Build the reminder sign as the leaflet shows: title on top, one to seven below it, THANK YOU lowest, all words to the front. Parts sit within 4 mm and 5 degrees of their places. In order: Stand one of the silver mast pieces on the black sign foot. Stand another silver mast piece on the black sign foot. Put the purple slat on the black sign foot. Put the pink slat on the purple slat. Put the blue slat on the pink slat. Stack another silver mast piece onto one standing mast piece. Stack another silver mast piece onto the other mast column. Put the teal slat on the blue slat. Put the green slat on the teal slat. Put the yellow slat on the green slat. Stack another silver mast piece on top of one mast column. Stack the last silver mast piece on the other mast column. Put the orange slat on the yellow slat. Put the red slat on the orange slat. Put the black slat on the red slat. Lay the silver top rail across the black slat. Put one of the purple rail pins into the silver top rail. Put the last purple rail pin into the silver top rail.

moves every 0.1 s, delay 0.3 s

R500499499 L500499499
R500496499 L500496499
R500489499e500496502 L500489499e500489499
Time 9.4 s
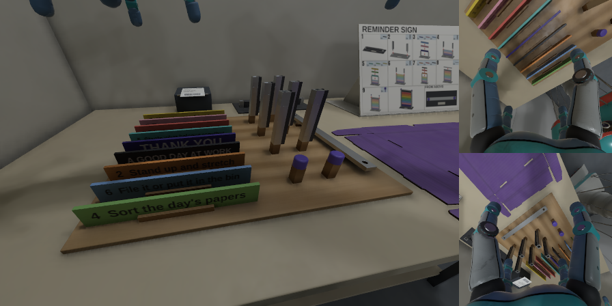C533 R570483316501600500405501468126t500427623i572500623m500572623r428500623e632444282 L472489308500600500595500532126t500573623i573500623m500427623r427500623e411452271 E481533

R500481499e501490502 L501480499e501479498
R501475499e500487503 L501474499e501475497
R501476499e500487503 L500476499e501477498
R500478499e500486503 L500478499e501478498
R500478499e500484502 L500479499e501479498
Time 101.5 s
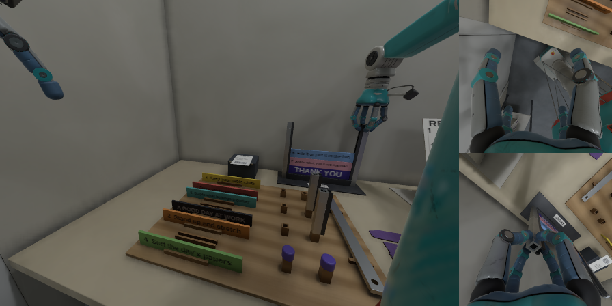C517 R619519389498600500405498532017t500485622i511500623m500515622r487500623e610450319 L438495284500600500569500572126t500573623i573500623m500427623r427500623e402456223 E454517

Rt500504498i495500498m500495498r504500498
R501500500t500499500i501500500m500501500r499500500
R501499500t500498500i502500500m500502500r498500500
R500498500t500497500i503500500m500503500r497500500
R500489500t500496500i504500500m500504500r496500500
R500479499t500491500i513500499m500509500r490500500
R500472499t500493500m500507500
R496471499500501500500i509500500
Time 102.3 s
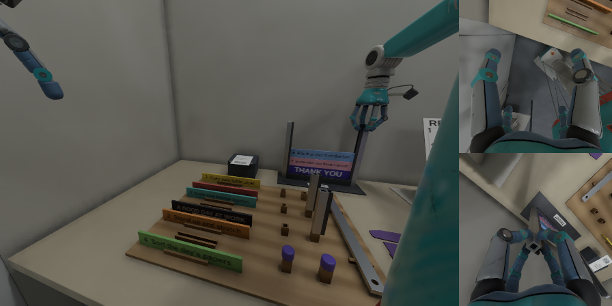C517 R618519389498600500405498532023t500482623i514500623m500518623r484500623e610450319 L438495284500600500569500572126t500573623i573500623m500427623r427500623e402456223 E454517

R478479495500504500500
R458491490500507500500m500501501
R446502487499508499500
R443511486499509499500e502500498
R442518487500510500500t500500501
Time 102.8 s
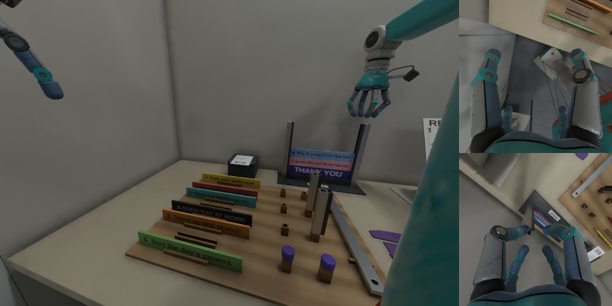C517 R612507387498600500407498536038t500474623i525500623m500526623r475500623e611447316 L438495284500600500569500572126t500573623i573500623m500427623r427500623e402456223 E454517

R443522487500510500500
R444524486500510500500
R444523487500510500500
R444523487500510500500
R444523487500510500500
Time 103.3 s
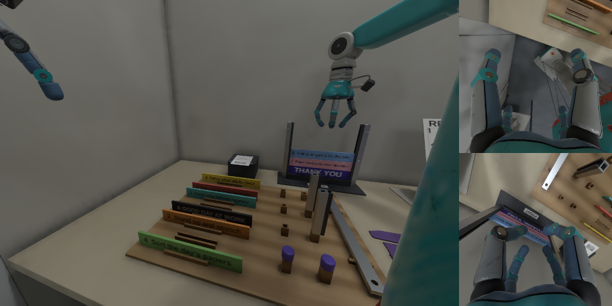C517 R581516381499600500414499551039t500474623i525500623m500526623r475500623e611447316 L437495284500600500569500572126t500573623i573500623m500427623r427500623e402456223 E454517

R444523487500510500500
R444523487500510500500
R444523487500510500500
R444523487500510500500
R444523487500510500500
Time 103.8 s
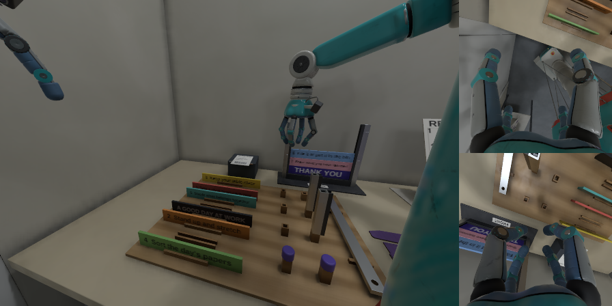C517 R550529374499600500425499566038t500474624i525500623m500526624r475500623e604454327 L438495284500600500569500572126t500573623i573500623m500427623r427500623e402456223 E454517

R444523487500511500500e460524524
R444523487500511500500e457522521
R444522487501510500500
R445522488501509500500
R449522488500509500500
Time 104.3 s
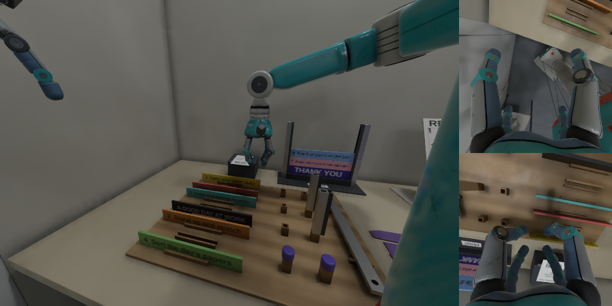C517 R519542367500600500439500579038t500474624i525500623m500526624r475500623e586467341 L438495284500600500569500572126t500573623i573500623m500427623r427500623e402456223 E454517

R464522491500506500500
R480520494501503500500
R492516497501502500500
R498510499
R501504500
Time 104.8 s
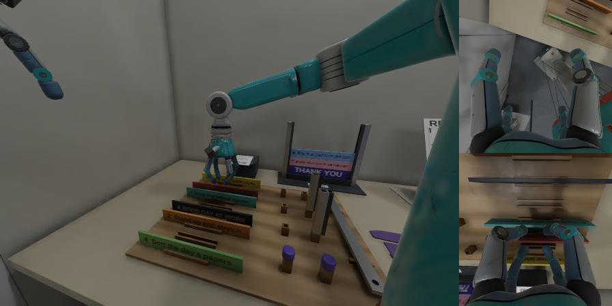C517 R494555362500600500451500587038t500474624i525500623m500526624r475500623e563479348 L437495284500600500569500572126t500573623i573500623m500427623r427500623e403456222 E454517

hold
R501499499
hold
R500500499t500505500i496500500m500495500r504500500
R500505500t500506500i495500500m500494500
R500511500t500506500i495500500m500494500r504500500
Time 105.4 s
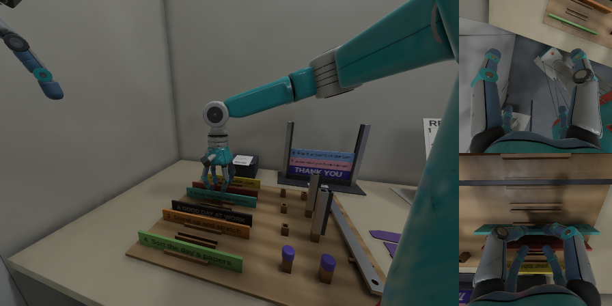C517 R492559362500600500452500588038t500474624i525500623m500526624r475500623e559483348 L437495284500600500569500572126t500573623i573500623m500427623r427500623e402456223 E454517

R500513500t500506500i495500500m500494500r505500500
R500512500t500506500i495500500m500494500r505500500
R501508499t500506500i495500500m500494500
R500505499t500506499i495500500m500494499r505500500
Rt500506499i495500500m500494499r505500500
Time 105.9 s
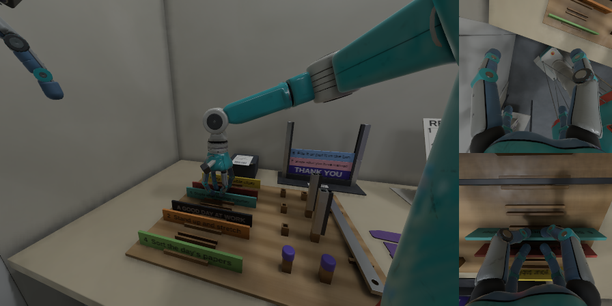C517 R492564362500600500452500588024t500482624i520500623m500519624r480500623e558485348 L438495284500600500569500572126t500573623i573500623m500427623r427500623e402456223 E454517

Rt500506500i495500500m500494500r505500500
Rt500501500i494500500m500495500r505500500
Rt500499500i494500500m500500499r505500500
Ri494500500r501500500
Rt500506498i495500497m500493497r505500498
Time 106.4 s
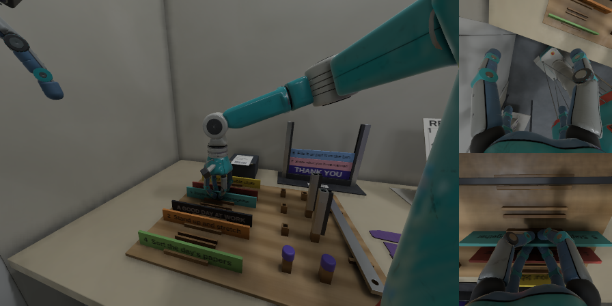C517 R492567362500600500452500588010t500489624i513500623m500513624r486500623e558487347 L438495284500600500569500572126t500573623i573500623m500427623r427500623e402456223 E454517

R501499499t500511495i488500492m500485493r512500493
Rt500515492i482500487m500478488r519500488
Rt500514491i481500487m500478487r520500487
Rt500514492i482500488r519500488
Rm500480488r518500489
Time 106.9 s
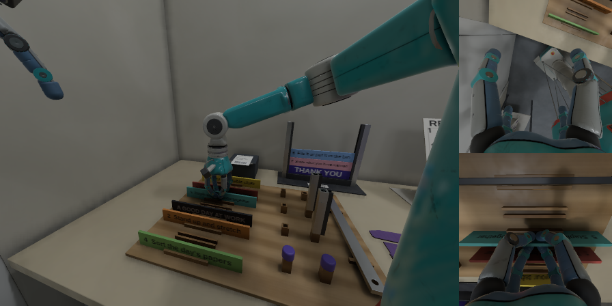C517 R492567362500600500452500588007t500491623i510500623m500511623r488500623e558487347 L438495284500600500569500572126t500573623i573500623m500427623r427500623e402456223 E454517

hold
R501497500t500513492
R501491500
R501483500
R501478500
R503475500
R511471504
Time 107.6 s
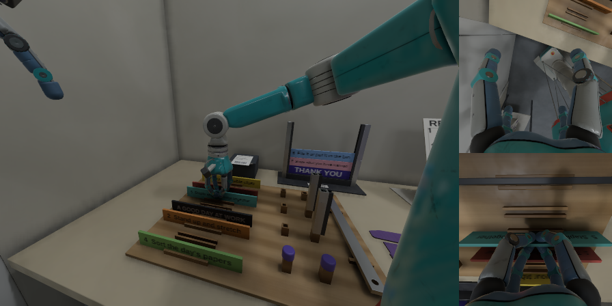C517 R492566362500600500452500588006t500491623i509500623m500510623r489500622e558486348 L438495284500600500569500572126t500573623i573500623m500427623r427500623e402456223 E454517

R521466507e521477499
R535465512e533473496
R546466516500500501500
R551467518
R551467519
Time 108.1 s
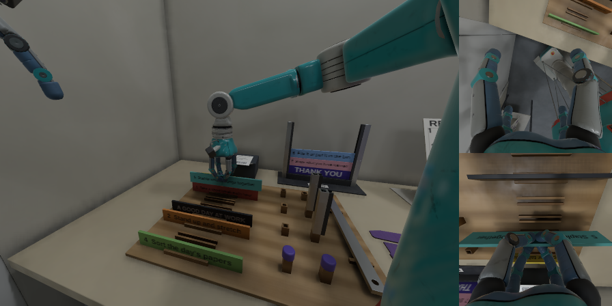C517 R497552364500600501452500588006t500491623i509500623m500510623r489500622e565478348 L437495284500600500569500572126t500573623i573500623m500427623r427500623e402456222 E454517

R550468518500500500500
R550467518500500501500
R551467518
R551467519
R550467519500500500500
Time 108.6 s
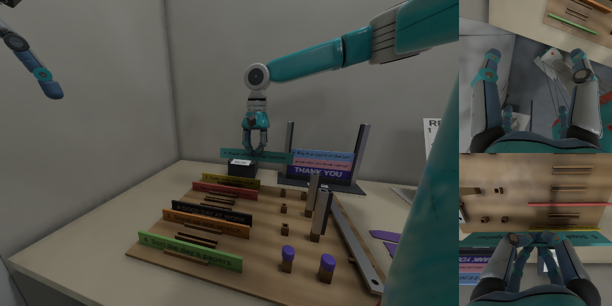C517 R523534373499600501452499588006t500491623i509500623m500510623r489500622e586465341 L438495284500600500569500572126t500573623i573500623m500427623r427500623e402456223 E454517

R550467519501500501500
R550468519
R551468518
R552470519500500500500
R553473520
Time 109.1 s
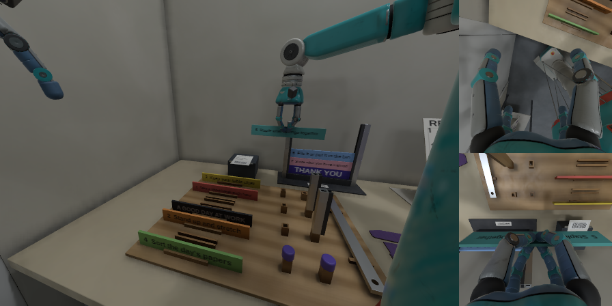C517 R550517384497600502452497588006t500491623i509500623m500510623r489500622e600455330 L438495284500600500569500572126t500573623i573500623m500427623r427500623e402456223 E454517

R552477520501500501500
R549481518m500481489
R536495513
R520508507
R508512503
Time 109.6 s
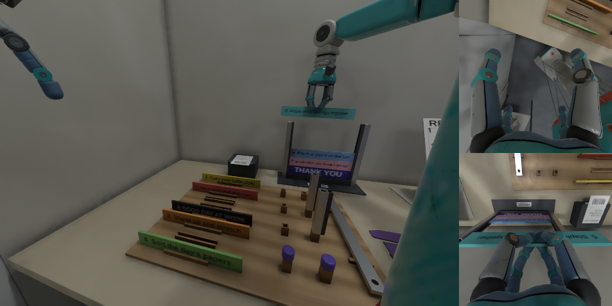C517 R578502394497600502452496588006t500491623i509500623m500510623r489500622e605452325 L438495284500600500569500572126t500573623i573500623m500427623r427500623e402456223 E454517

R503509500
R501505499
hold
hold
hold
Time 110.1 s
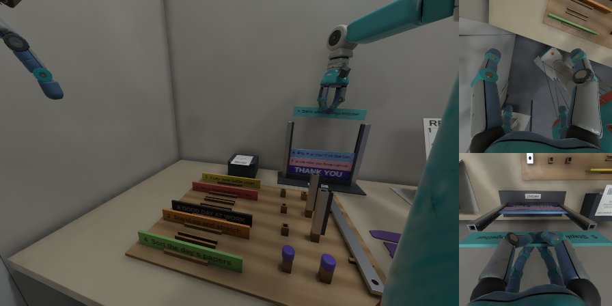C517 R589505398497600503452496587006t500491623i509500623m500510623r489500622e605453326 L437495284500600500569500572126t500573623i573500623m500427623r427500623e402456223 E454517

R499502499501502500500
R499506499501503500500
R500507499
R500506499
R501505499
R502505499500500499500
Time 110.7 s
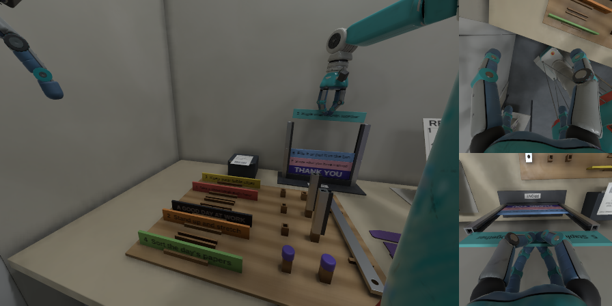C517 R589507398497600504454495589006t500491623i509500623m500510623r489500622e605452325 L437495284500600500569500572126t500573623i573500623m500427623r427500623e402456223 E454517

R501505499499500498500
R500505499
R500502500500500499500
hold
hold
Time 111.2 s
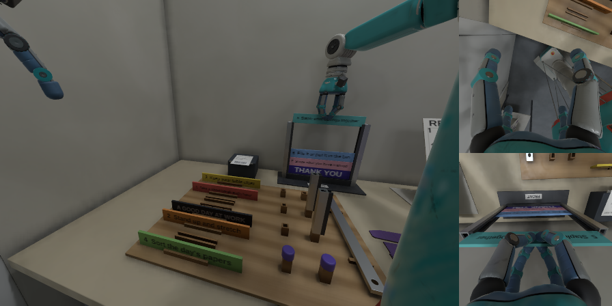C517 R589510398498600503454497589006t500491623i509500623m500510623r489500622e605453326 L438495284500600500569500572126t500573623i573500623m500427623r427500623e402456223 E454517

R500508499
R499517499500500499500
R500524499
R501526500
R500528499
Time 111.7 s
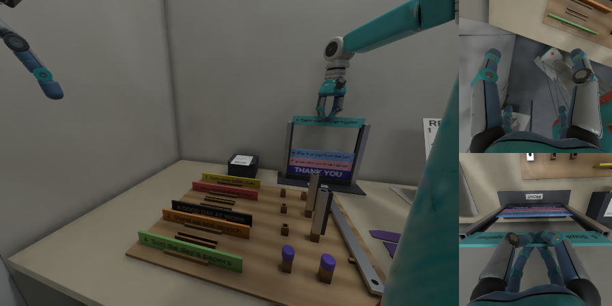C517 R589513398499600503454497589006t500491623i509500623m500510623r489500622e605453326 L438495284500600500569500572126t500573623i573500623m500427623r427500623e402456223 E454517

R500528499
R501525499
R501522499
R500516499
R500509500
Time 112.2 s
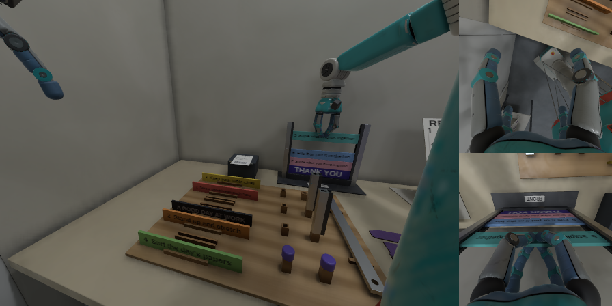C517 R589527398500600503454498589006t500491623i509500623m500510623r489500622e604456328 L438495284500600500569500572126t500573623i573500623m500427623r427500623e402456223 E454517

R501503500
hold
Rm499481489
R500501499m499482489
R500501499499500500500t500510495i486500492m499486493r514500492
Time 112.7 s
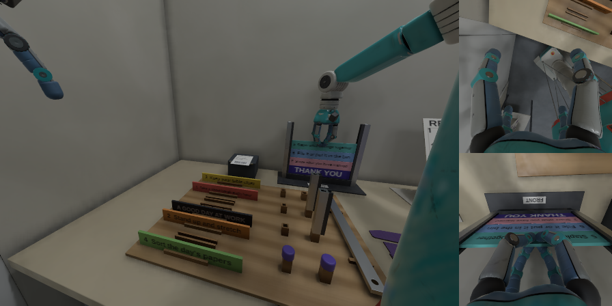C517 R589535398500600503454497589005t500491623i509500622m500510623r489500622e603459330 L438495284500600500569500572126t500573623i573500623m500427623r427500623e402456223 E454517

R500500499t500503499i495500498m500495498r505500498
Rt500499500i501500500m500501500r499500500
R500499499t500498500i502500500m500502500r498500500
R500497499t500497499i503500499m500503499r497500499
R501489500t500496500i504500500m500504500r496500500
R500480499t500486500i513500500m500513500r487500500
R494472495t500485500i515500500m500514500r485500501
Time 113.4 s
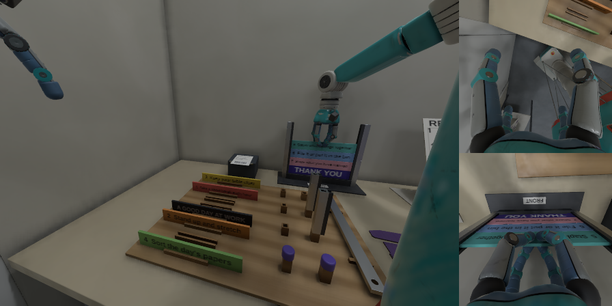C517 R589535398500600502454498589009t500489623i511500623m500512623r487500623e603459330 L437495284500600500569500572126t500573623i573500623m500427623r427500623e402456223 E454517

R486471488t500490500i511500500m500510500r491500500
R472484477r496500500
R459499467m500501500
R453508463
R453512462
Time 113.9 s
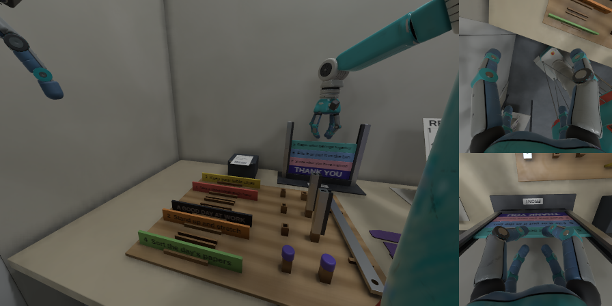C517 R585525396500600502454498589037t500475623i524500623m500525623r474500623e604455327 L438495284500600500569500572126t500573623i573500623m500427623r427500623e402456223 E454517

R453513462499499500500
R453513462
R452512463
R452513463500500500500
R453513463e483512518
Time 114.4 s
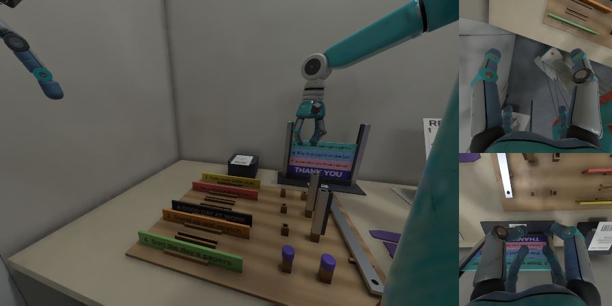C517 R561529377500600502453498588038t500474623i526500623m500526623r474500623e606452324 L438495284500600500569500572126t500573623i573500623m500427623r427500623e402456223 E454517

R453513463
R452512463
R454513462499500500500
R453512463
R453513463
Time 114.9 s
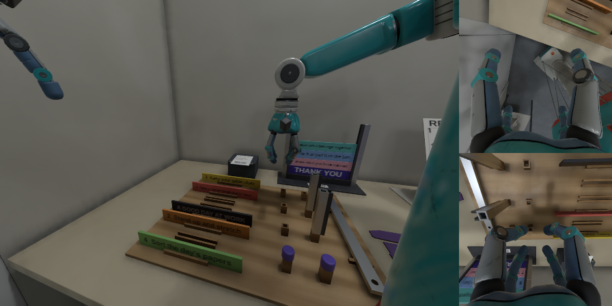C517 R535537357500600502453498588038t500474623i526500623m500526623r474500623e598458333 L437495284500600500569500572126t500573623i573500623m500427623r427500623e402456223 E454517

R452513463500499500500
R452513463e448523517
R453513463e445523512
R453512463
R454512463
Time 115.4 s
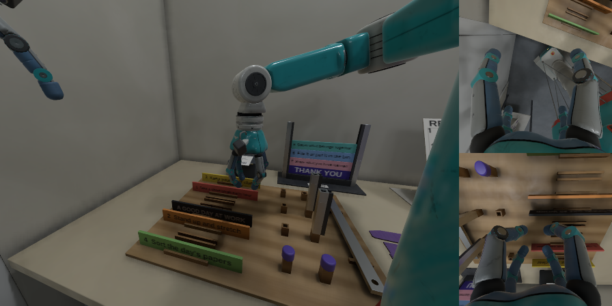C517 R509545337500600501452500588038t500474623i526500623m500526623r474500623e577472345 L438495284500600500569500572126t500573623i573500623m500427623r427500623e402456223 E454517

R458513466
R469515476
R483516486
R494514494
R499510497
